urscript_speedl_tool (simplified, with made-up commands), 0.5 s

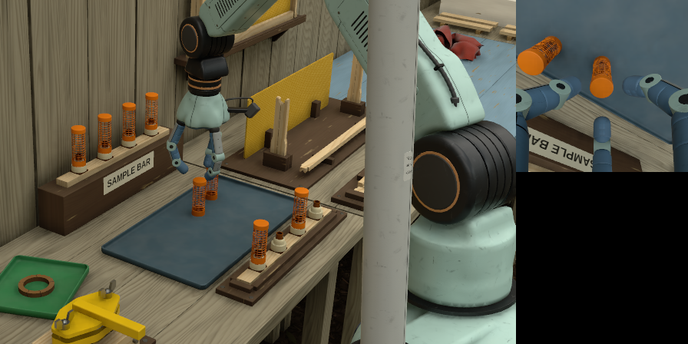R -59 672 1456, 0 100 0, -41 0 -91, 44, tips 0 -30 147, 25 15 147, -26 15 147. Base. Camera 776, 3 42 91, 100 -7 0

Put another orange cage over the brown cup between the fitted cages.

speedl(in_tool([-0.001, -0.001, 0.046, 0.00, 0.00, 0.00]), a=5)
rq_move(208)
set_thumb([0.000, 0.020, 0.001])
set_index([-0.016, -0.010, 0.000])
set_middle([0.016, -0.010, 0.000])
set_base([0.000, 0.000, 0.000])
